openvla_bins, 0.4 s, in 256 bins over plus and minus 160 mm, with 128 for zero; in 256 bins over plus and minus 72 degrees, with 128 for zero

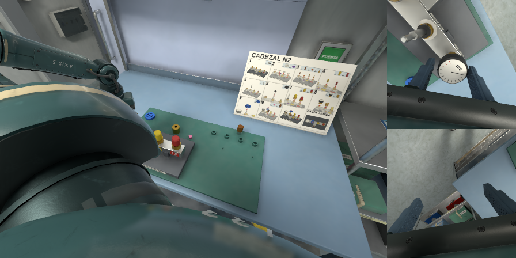R 386 169 153, 0 70 72, -68 -53 51, 110. L -263 -20 629, -1 70 72, -95 22 -23, 59. Base. Head 47 46. Camera 558, 0 -70 -72

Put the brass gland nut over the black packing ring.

128 128 128 128 128 128 255 129 120 120 128 126 126 136 128 128 128 128 128
